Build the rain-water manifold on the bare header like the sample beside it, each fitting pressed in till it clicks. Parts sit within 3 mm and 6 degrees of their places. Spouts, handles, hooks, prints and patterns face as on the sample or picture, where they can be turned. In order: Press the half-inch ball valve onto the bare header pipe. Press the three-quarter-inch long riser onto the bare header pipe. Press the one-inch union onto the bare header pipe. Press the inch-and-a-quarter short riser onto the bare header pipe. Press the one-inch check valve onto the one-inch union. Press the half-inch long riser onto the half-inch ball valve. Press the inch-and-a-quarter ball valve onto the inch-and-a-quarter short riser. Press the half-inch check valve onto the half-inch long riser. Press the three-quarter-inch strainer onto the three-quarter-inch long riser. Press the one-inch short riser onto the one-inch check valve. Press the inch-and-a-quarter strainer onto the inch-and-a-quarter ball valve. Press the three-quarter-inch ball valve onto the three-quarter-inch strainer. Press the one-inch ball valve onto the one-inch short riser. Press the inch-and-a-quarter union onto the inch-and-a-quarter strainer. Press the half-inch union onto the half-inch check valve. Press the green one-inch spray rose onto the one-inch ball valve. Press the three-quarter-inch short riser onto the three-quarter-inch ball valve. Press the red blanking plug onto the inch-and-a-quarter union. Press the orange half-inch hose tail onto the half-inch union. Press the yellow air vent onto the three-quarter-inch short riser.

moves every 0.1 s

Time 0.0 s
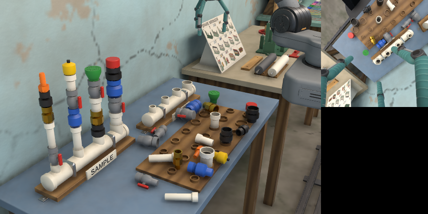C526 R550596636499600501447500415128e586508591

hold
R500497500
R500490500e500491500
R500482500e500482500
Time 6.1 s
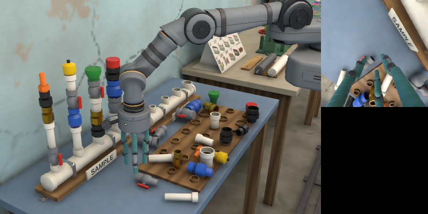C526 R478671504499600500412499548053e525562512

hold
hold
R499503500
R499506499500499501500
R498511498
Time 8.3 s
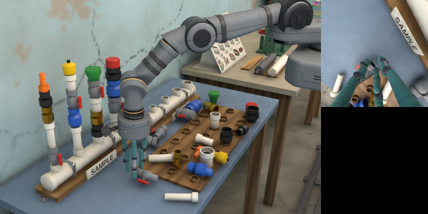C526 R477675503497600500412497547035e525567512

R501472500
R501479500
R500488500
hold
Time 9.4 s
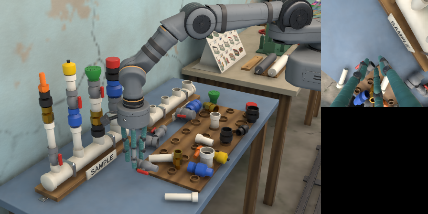C526 R477667503498600500412498547035e525558512

hold
Re505502492
hold
R500500500e505507494
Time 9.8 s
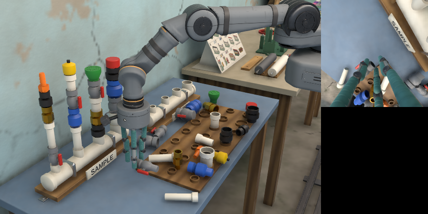C526 R477667503498600500412498547035e526558508

Re508508493
R500499501501499501500
R501498504501496502500e504497497
R500495510502493503500
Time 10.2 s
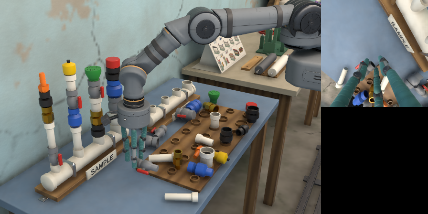C526 R477667503496600501411496545035e528559506

R502493516503489505500
R503490521502486507500
R504488526502484507500
R505486532501484508500
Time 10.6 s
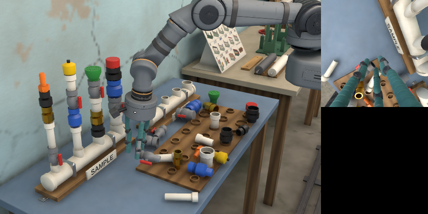C526 R478663512486599503404486526035e531549509

R505485536498485509500
R506485537496488509500
R505487536496491509500e515486532
R505488535496493509500e523498528
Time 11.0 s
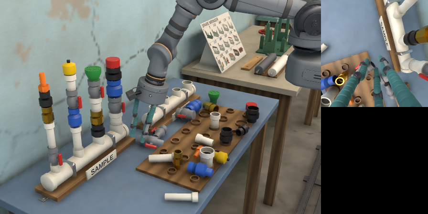C526 R481657528472596497404472509035e537539522

R505487536494495510500e529503530
R505485542492497512500
R505484547491498514500
R505484548491500515500
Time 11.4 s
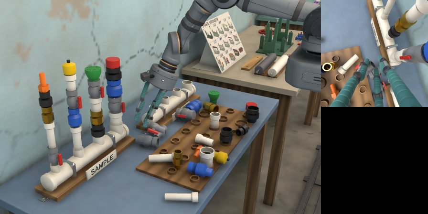C526 R485651546457589486410457508035e551542535

R506485547492502516500
R506487543492503516500
R505488540493504516500
R504489538493504517500
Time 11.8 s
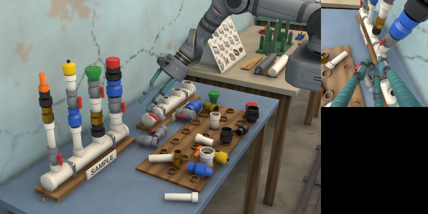C526 R488645565436574479423439517035e565549549

R504490535494504518500
R505491533496504518500
R505492530497504518500
R504493528498503518500
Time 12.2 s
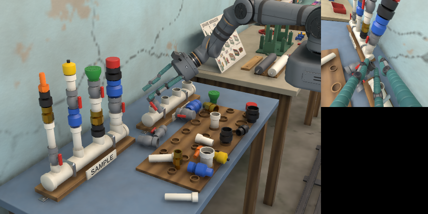C526 R491641579418553479443422525035e574560559

R503493525500502518500
R503494523501501518500
R503495520503500518500
R503496517505499517500
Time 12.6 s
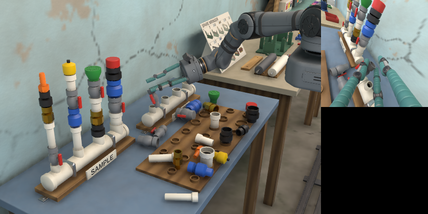C526 R493638589406530481466409523035e580575564

R503496515506498517500
R503496513508498516500
R502498511509497515500
R502499509509497515500
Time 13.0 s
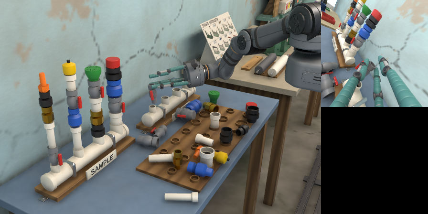C526 R494637594403510480488401510035e581590568

R502503508508498512500
R501508506505498509500
R501510503503499505500
R501509502
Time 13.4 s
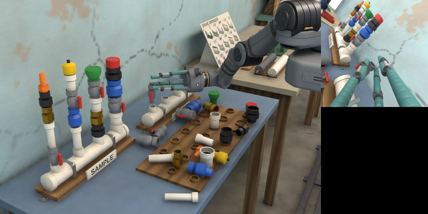C526 R495639597403498477502400501035e580601572

R501506500
hold
R500501500500500500500
hold
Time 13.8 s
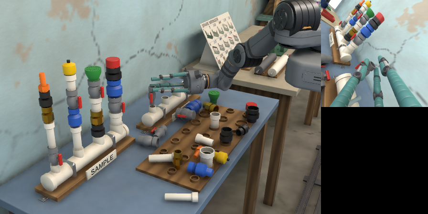C526 R495641597403498477502400500035e579602573

hold
R500500500
R501501500501500500500
R501503500
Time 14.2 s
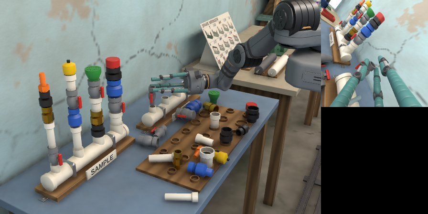C526 R495641597403498477502400499035e580602573

R501505499501500500500
R500507499
R500508500
R500509501
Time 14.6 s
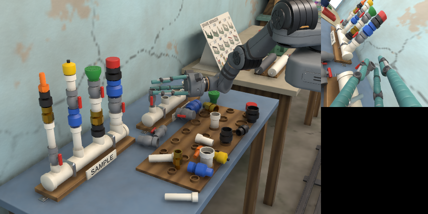C526 R495644597403498477502400499035e579604573

R501508500
R500506500
R500503500
hold
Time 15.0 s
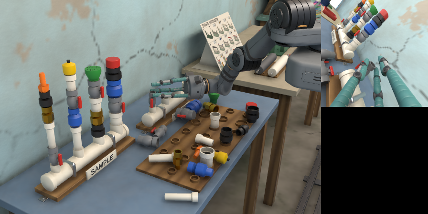C526 R495647597403498477502400499035e579606574

hold
hold
R500500500500500500514
hold
hold
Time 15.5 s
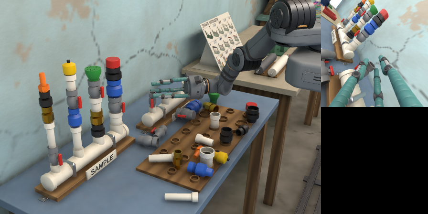C526 R495647597403498477502400499043e579606574

hold
hold
hold
R503500501
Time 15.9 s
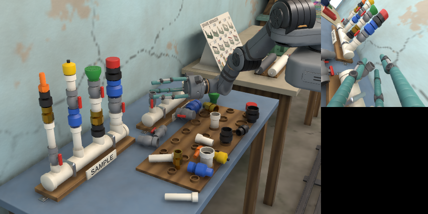C526 R495647597403498477502400499049e579606574

R508501502
R514500504500499499500
R520499506499498497500
R519498505498496494500
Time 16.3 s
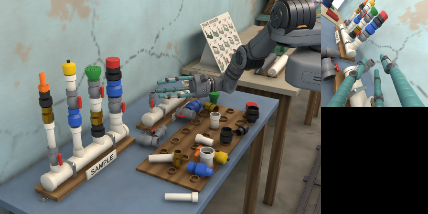C526 R502647598403501476499400500049e582605575

R512497502496493491500
R504496500495491488500
R499495499496490486500e493479511
R496495497499489486500
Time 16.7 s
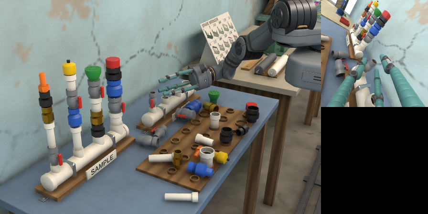C526 R504645598409516463480402505049e582597580

R496495497501489486500
R496495497502490485507
R496494497503491484500
R496495497504491484500
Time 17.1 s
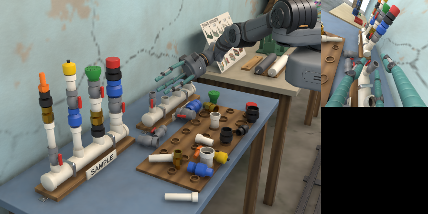C526 R502642597421537451458409498056e576587585

R496495498505492484500
R495495499506493484500
R495495498507493485500
R496496498508494485500
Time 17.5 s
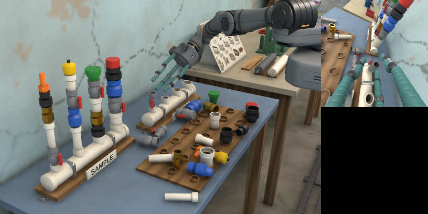C526 R500640597438558448439422486056e568576586

R496496498508495485500
R495495498509495485500
R494495498510496485500
R495496499510497485500
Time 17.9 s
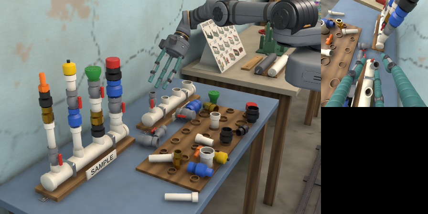C526 R498638596457577453424441473056e560566583

R495497499511498485500
R495497500512499486500
R494497499513499487500
R494497499514499487500e482492480
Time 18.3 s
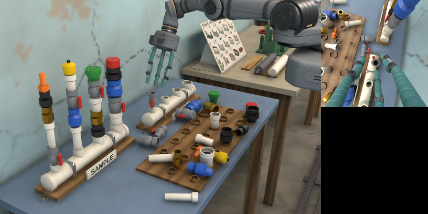C526 R495637596476591467414464463056e551559577

R495498499514500488500
R495498500514501489500
R495499501515501490500
R495501501515501491500
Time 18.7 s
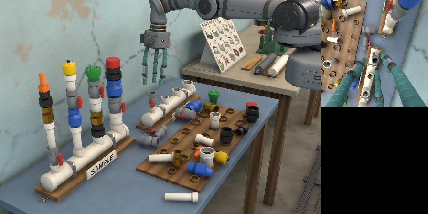C526 R493636596492599487409488459056e543557568

R496504500513501493500
R497506500510501495500
R498506500506501497500
R500505501503500498500
